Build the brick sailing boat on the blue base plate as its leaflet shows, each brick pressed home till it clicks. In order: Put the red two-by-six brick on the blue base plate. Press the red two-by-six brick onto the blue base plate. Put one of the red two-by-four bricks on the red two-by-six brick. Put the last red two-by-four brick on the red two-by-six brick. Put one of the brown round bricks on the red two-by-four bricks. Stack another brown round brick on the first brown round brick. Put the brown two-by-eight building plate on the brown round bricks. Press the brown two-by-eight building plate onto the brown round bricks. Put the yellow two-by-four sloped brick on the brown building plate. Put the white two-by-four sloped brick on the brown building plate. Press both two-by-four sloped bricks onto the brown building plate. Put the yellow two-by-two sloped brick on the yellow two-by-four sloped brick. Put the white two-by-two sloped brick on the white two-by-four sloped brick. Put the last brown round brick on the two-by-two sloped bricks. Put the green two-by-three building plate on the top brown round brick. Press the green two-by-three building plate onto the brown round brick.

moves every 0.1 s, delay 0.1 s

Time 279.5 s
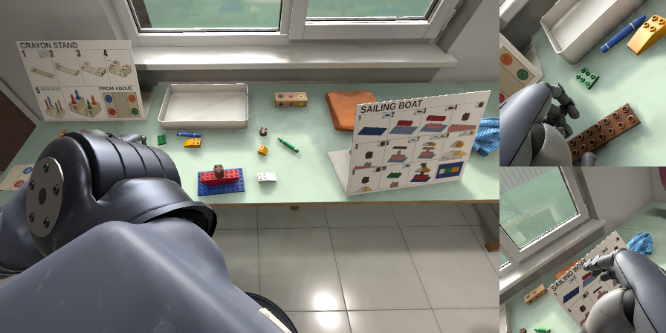C555 R591556297447553566576496564096t515488623i521606624m504606625r487607622l472604602e606599205 L402668377500600500492500400027t516483609i516425607m506456574r490460566l479461559e397599277 E549554

L501512503t500502500i500499500m500500501r500500501
L501522506t500498499i500502500m500500499r500500499l500500499
L501526506t501499499i500499501m500500501r499500500l499500500
L500523503l500500501
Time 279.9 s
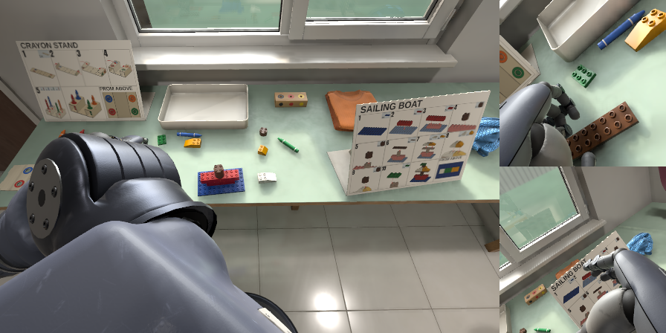C555 R591556297447553566576496564096t515488623i521606624m504606625r487607622l472604602e606599205 L402676379501600500492500400026t516482607i516426607m506456574r490460566l479461559e400602280 E549554

L500514501t500500499m500500501r500500501l500500501
hold
hold
Lt500496500i500504500
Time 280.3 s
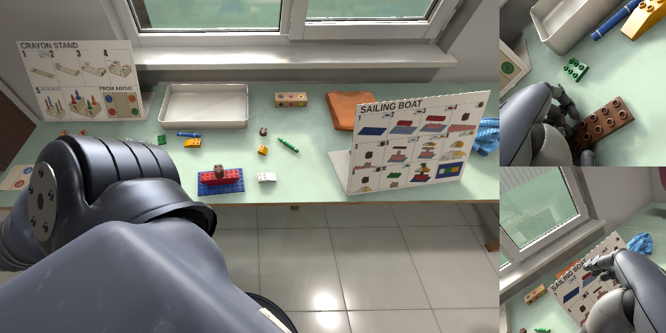C555 R591556297447553566576496564096t515488623i521606624m504606625r487607622l472604602e606600205 L402678380500600501492501400026t516482606i516425607m506456575r490460566l479461560e401603282 E549554

Lt501489500i501511500
Li501511501
Lt501492501i500504501
Lt500502500i500500499m500500499r500500499
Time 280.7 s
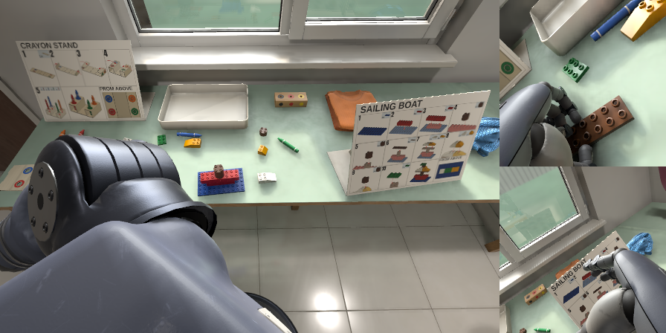C555 R591556297447553566576496564096t515488623i521606624m504606625r487607622l472604602e606599205 L402678380500600501492501400016t516475607i517432608m506456575r490460566l478461560e401603281 E549554

Lt500500498i501504497m500500497r500500497l500500498
L499503499t500497497i501508496l501500497
Lm500500497r500500497
Lt501493499i502510498m500500497r500500497l501499497
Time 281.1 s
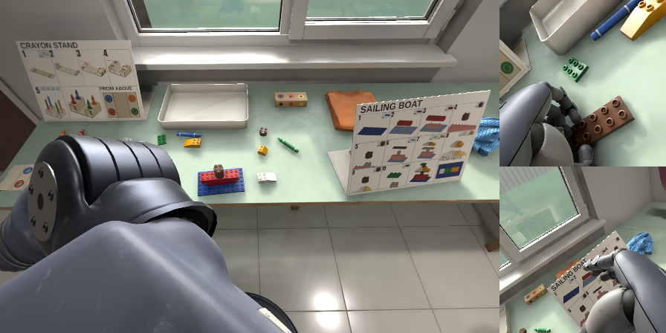C555 R591556297447553566576497564096t515488623i521606624m504606625r487607622l472604602e606599205 L402679380500600500492500400016t516475606i517433606m506456572r490460564l479461558e401603281 E549554

Lt501493498m500500497r500500497
Lm500500497r500500497l500500498
Lm500500497r500500497l500500498
hold
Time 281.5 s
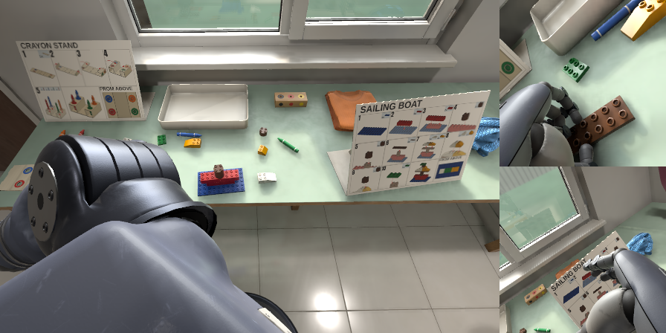C555 R591556297447553566576496564096t515488623i521606624m504606625r487607622l472604602e606599205 L402678380500600501492501400015t517475606i518433607m506456568r490460560l479460555e401603281 E549554

L501500499i501510496m500500497r500499497l500499498
L502490498
L505477498m500500497l500499498
L517467494502499501500
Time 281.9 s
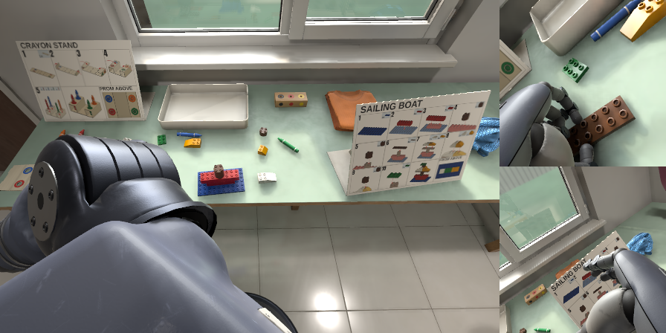C555 R591556297447553566576497564096t515488623i521606624m504606625r487607622l472604602e606599205 L403676379500600500492500400015t517475607i518433608m506456565r490459557l478459552e399601279 E549554

L531465489504497501500m500499498r499499499l500499499
L541471486506496501500
L546477485507496501500
L548482485506496500500r500498499
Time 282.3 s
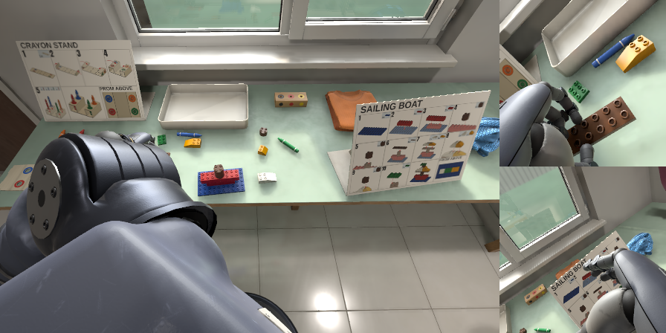C555 R591556297447553566576496564096t515488623i521606624m504606625r487607622l472604602e606599205 L416663375499600507496507400016t517475607i518433608m506455562r490458556l478458551e404607268 E549554

L549484485505496499500
L549485485504496497500
L549485484501496496500e522517490
L548485485498496496500e513510500
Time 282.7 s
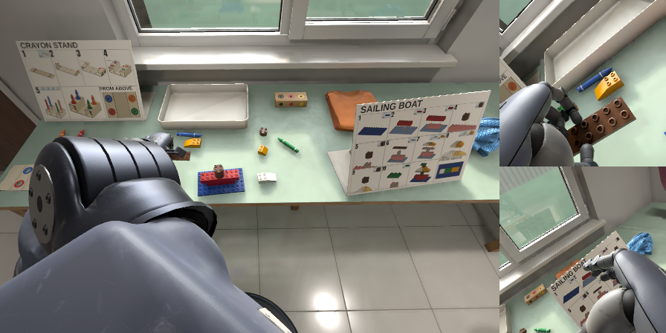C555 R591556297447553566576496564096t515488623i521606624m504606625r487607622l472604602e606599205 L437655369500599514503514401016t517475607i518433608m506455562r490457556l478458551e416616261 E549554

L548486486496496496500e514511507
L549486487494497495500e511511515
L549488486493497496500e508510521
L546496486493497498500e515512519
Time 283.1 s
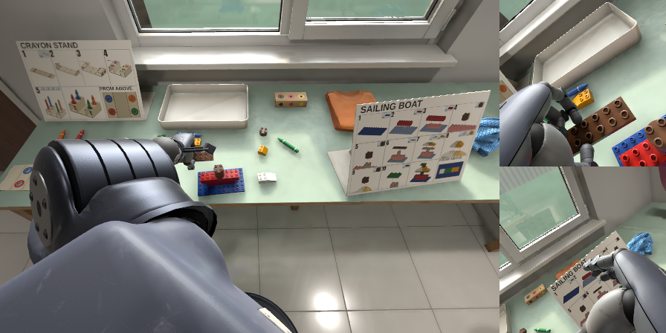C555 R591556297447553566576496564096t515488623i521606624m504606625r487607622l472604602e606599205 L458649363506599508509508401016t518475607i518433608m506455562r490457556l478458551e420620266 E549554

L541505488495497499500e523515512
L527514492497499499500e517510503
L512519496e502501500
L503514498e495497500
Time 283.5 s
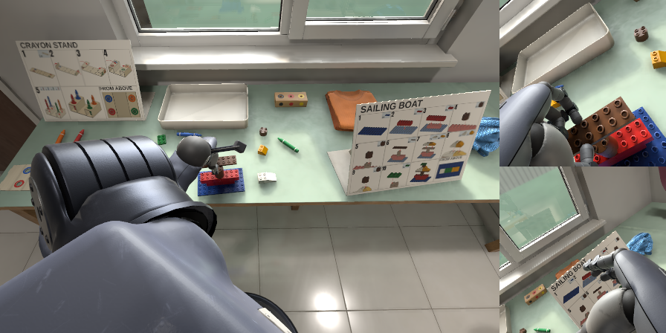C555 R591556297447553566576497564096t515488623i521606624m504606625r487607622l472604602e606599205 L472652358507600502513502401016t518475607i518433608m506455562r490457556l478458551e426624268 E549554

hold
L500501500
hold
L500500500
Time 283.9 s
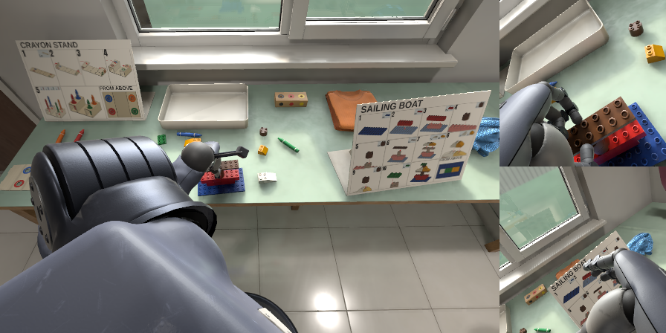C555 R591556297447553566576496564096t515488623i521606624m504606625r487607622l472604602e606599205 L473655358507600502512501401016t518475607i518433608m506455562r490457556l478458551e425624268 E549554

L499501501498501500500
L499501502497502499500t499493496
L499501502
L499502501499501500500
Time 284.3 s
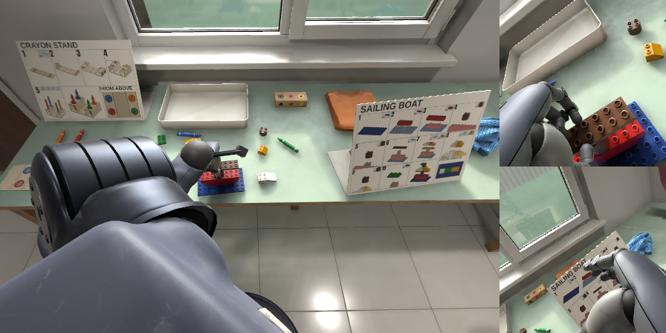C555 R591556297447553566576496564096t515488623i521606624m504606625r487607622l472604602e606599205 L473655358508600500511499401016t517475607i518433608m506455562r490457556l478458551e425623270 E549554

L500502500
L500502500
L500503500
L500504500
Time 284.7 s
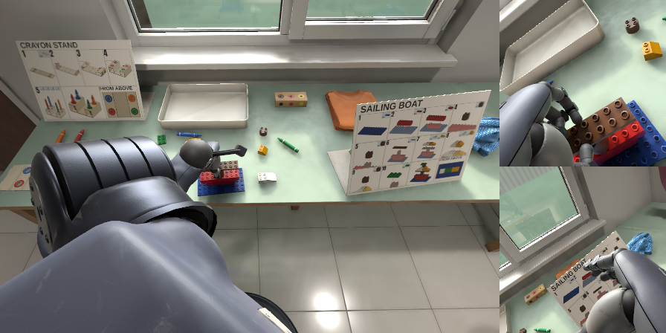C555 R591556297447553566576496564096t515488623i521606624m504606625r487607622l472604602e606599205 L473656359508600499510498401016t517475607i518433608m506455562r490457556l478458551e424623270 E549554

hold
hold
hold
L500501499500499500500
L500500498500498500500
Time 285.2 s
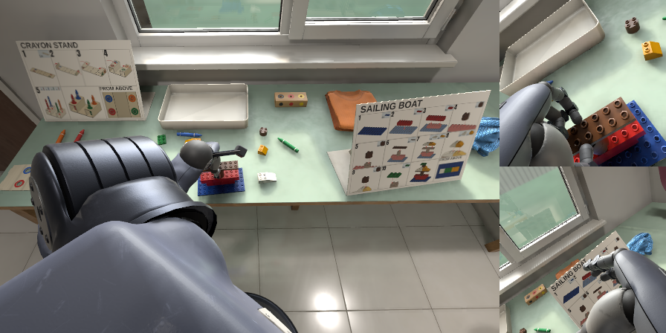C555 R591556297447553566576496564096t515488623i521606624m504606625r487607622l472604602e606599205 L473656359508600500510499401016t517475607i518433608m506455562r490457556l478458551e425623270 E549554

hold
hold
L500501500
L500502500
L500502500
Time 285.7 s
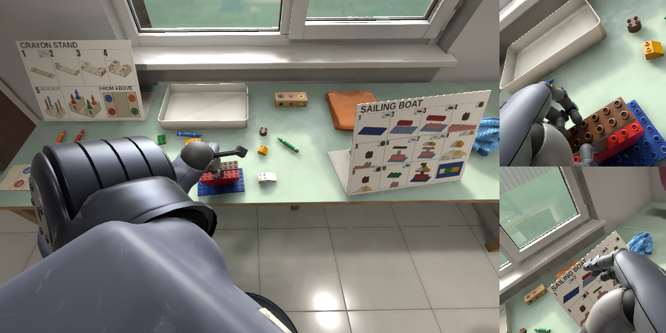C555 R591556297447553566576496564096t515488623i521606624m504606625r487607622l472604602e606599205 L473656358508600500512499401016t517475607i518433608m506455562r490457556l478458551e425624269 E549554

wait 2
Lt499494497i501509496
Lt499495498i501508497
Lt500498499i501504499
Lt501500500i501500500
Lt500502500i500499500
L500501500t499504500i499497500
Lt499504500i499496500
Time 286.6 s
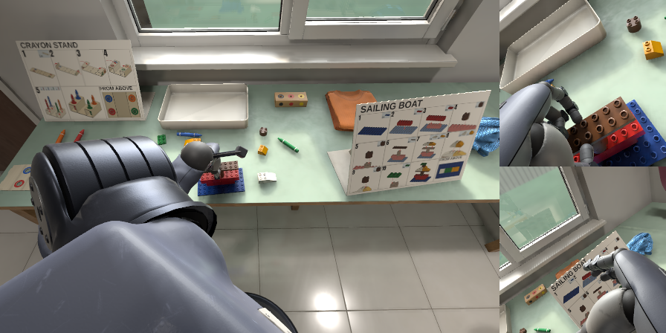C555 R591556297447553566576496564096t515488623i521606624m504606625r487607622l472604602e606599205 L473657358508600500512499401018t517476607i518432608m506455562r490457556l478458551e425624269 E549554

hold
Li500498500m500501505r500501502l500500502
Lm500502507r500502506l501502505
L500496497t500503500i500496500m500501509r500502504l501503505
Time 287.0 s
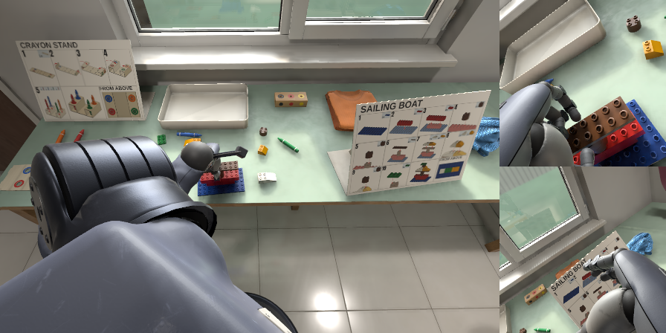C555 R591556297447553566576496564096t515488623i521606624m504606625r487607622l472604602e606599205 L473657358508600500512499401022t516480607i517428608m506456565r490458557l478458552e425624269 E549554

L501489493i499496500m500500506r500503504l501502505
L502487487m500499504r500502504l500500503
L503494482l500500502e494495489
L503501483m500500502l500500502e489492491
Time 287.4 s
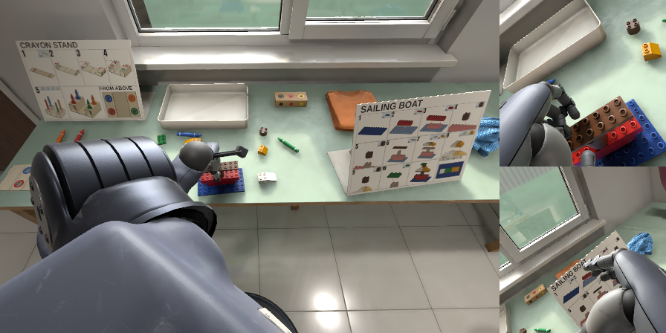C555 R591556297447553566576496565096t515488623i521606624m504606625r487607622l472604602e606599205 L473653353508600500512499401027t516482607i516424608m506456573r490461564l478461558e424623266 E549554

L501505491m500500501r500499502e489493498
L500508498e492495500
L499511500e497498498
L499513498e500499495
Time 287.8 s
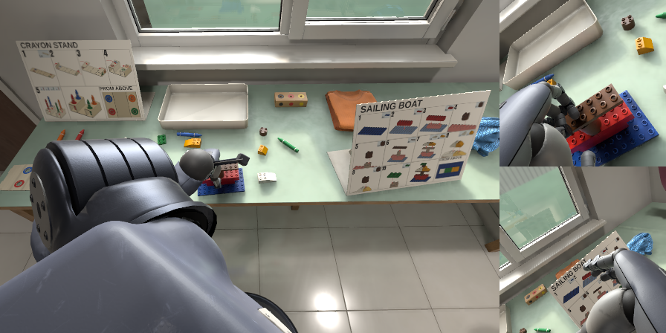C555 R591556297447553566576496564096t515488623i521606624m504606625r487607622l472604602e606599205 L474656351508600501512500401027t516483607i516425607m506456574r490460566l478461560e421620265 E549554

L499516496e501500494
L499516496e501500495
Li500499503
L499507499
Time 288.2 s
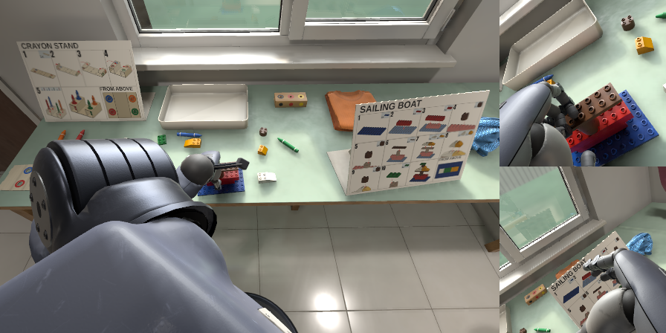C555 R591556297447552566576496564096t515488623i521606624m504606625r487607622l472604602e606600206 L474657352508600503512502401027t516483607i516423605m506456574r490460566l478461560e421620264 E549554

L499492501
L500486502i499500504
L501489502
Li500501499
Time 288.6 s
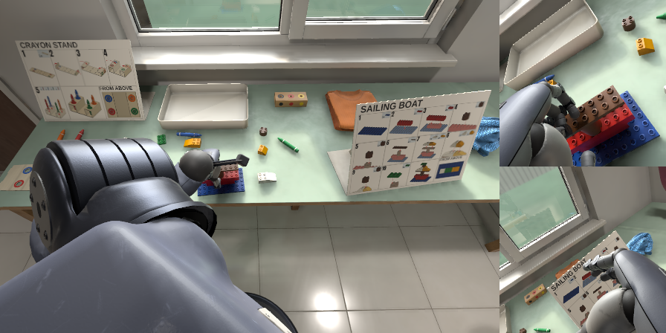C555 R591556297447553566576497564096t515488623i521606624m504606625r487607622l472604602e606599205 L474653351508600500512499401028t516483607i516423609m506456574r490460566l478461560e421620265 E549554

hold
hold
L499492501
L499482500
